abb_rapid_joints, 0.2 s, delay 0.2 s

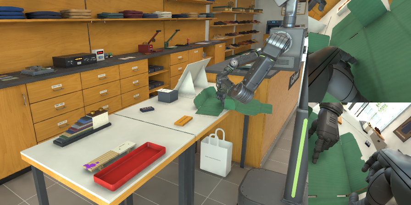R joints 52 58 -79 101 104 -27 -48, 485 -149 903, 13 25 -96, 40 87 28, 29, tips 13 11 90, 13 67 92, 5 37 62, -8 34 56, -18 33 50. L joints 23 24 -54 100 40 -60 -14, 412 -2 810, 0 2 -100, -41 91 2, 59, tips 13 8 103, 13 -90 103, 5 -37 62, -8 -34 56, -18 -33 50. Torso joints 790. Base. Camera -145 1663 1372, 54 -78 -31, -83 -56 -3
T_ROB_R: MoveAbsJ [52.1,58.0,-78.6,100.9,103.8,-26.9,-47.9], vmax, fine, tool0;
T_ROB_R: g_MoveTo 28.6;
T_ROB_R: Set_thumb [12.8,10.8,90.5];
T_ROB_R: Set_index [13.0,67.4,91.9];
T_ROB_R: Set_middle [5.3,36.6,62.4];
T_ROB_R: Set_ring [-8.4,33.6,55.7];
T_ROB_R: Set_little [-18.1,33.0,50.1];
T_ROB_L: MoveAbsJ [22.8,23.7,-53.8,100.3,40.2,-59.9,-14.3], vmax, fine, tool0;
T_ROB_L: g_MoveTo 58.8;
T_ROB_L: Set_thumb [13.4,7.8,102.6];
T_ROB_L: Set_index [12.6,-90.5,103.2];
T_ROB_L: Set_middle [4.8,-36.8,62.1];
T_ROB_L: Set_ring [-8.3,-33.6,55.6];
T_ROB_L: Set_little [-18.1,-33.0,50.3];
Set_torso [790.5];
Set_base [0.0,0.0,0.0];

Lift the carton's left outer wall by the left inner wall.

T_ROB_R: MoveAbsJ [43.2,61.9,-72.0,89.5,117.0,-31.3,-66.9], vmax, fine, tool0;
T_ROB_R: g_MoveTo 28.1;
T_ROB_R: Set_thumb [13.5,11.0,89.7];
T_ROB_R: Set_index [13.0,67.2,91.9];
T_ROB_R: Set_ring [-8.5,33.7,56.4];
T_ROB_R: Set_little [-17.9,33.0,50.7];
T_ROB_L: MoveAbsJ [22.3,23.3,-54.2,98.3,40.0,-58.6,-15.0], vmax, fine, tool0;
T_ROB_L: g_MoveTo 59.0;
T_ROB_L: Set_thumb [16.4,6.9,102.9];
T_ROB_L: Set_index [12.7,-96.1,99.9];
T_ROB_L: Set_middle [4.8,-36.0,62.2];
T_ROB_L: Set_ring [-8.3,-33.7,55.5];
T_ROB_L: Set_little [-17.9,-33.0,50.3];
Set_torso [789.4];
